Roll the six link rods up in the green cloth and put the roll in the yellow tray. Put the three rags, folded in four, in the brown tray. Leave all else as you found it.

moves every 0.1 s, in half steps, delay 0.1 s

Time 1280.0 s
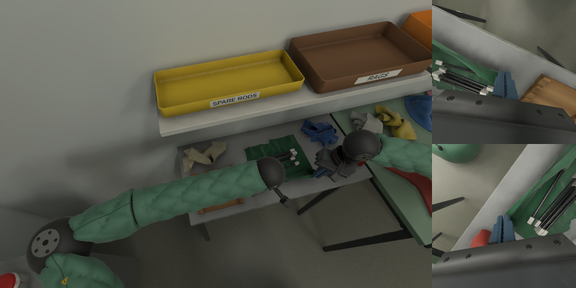C558 R590678323483598500409484538002e720642290 L540679313512598516408517464002e416619258

R500510484504474490500 L498508487498534511500
R497512485502474489500 L496510489499534510500
R499512486502474489500 L496508489498534509500
R499514486502476491500 L496510489498532509500
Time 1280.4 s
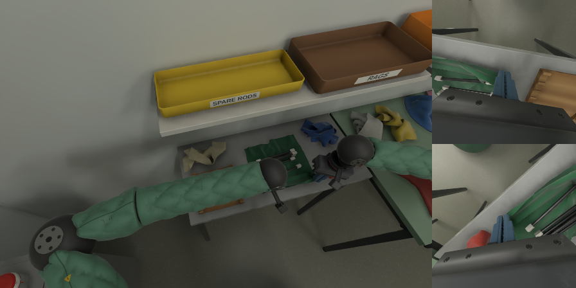C558 R591682320491600499402492517002e717642292 L540682310508599512401509491002e418618260

R500512487502478491500 L498508490499530507500
R499510489502480491500 L498508490499528507500
R498508490501482493500 L497506492499524507500
R498508490502486494500 L497506492500520506500
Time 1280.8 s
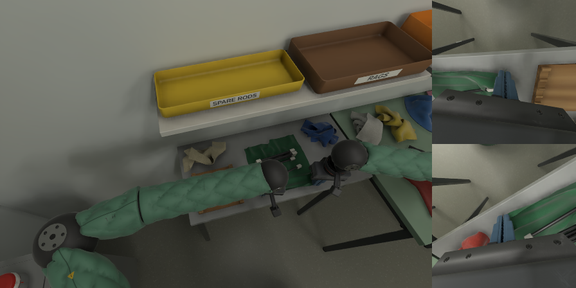C558 R591684318497600500400497503002e715643294 L540684309505599509401504511002e419618261

R499506492502488494500 L498504493500518506500
R498504493501490496500 L497502495500514503500
R498502496500494497500 L497498497499508502500
L498498499
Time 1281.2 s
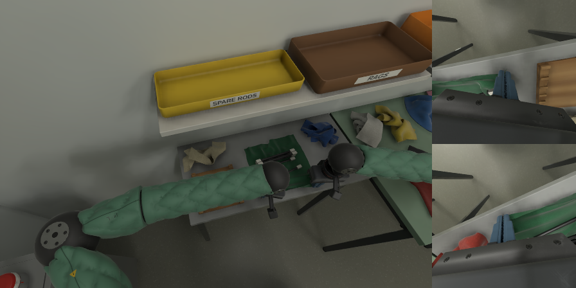C558 R591686317500600500400500496002e714643295 L539685308503600509402501520002e420618261

hold
R500500497500500500500 L500498497
hold
hold
hold
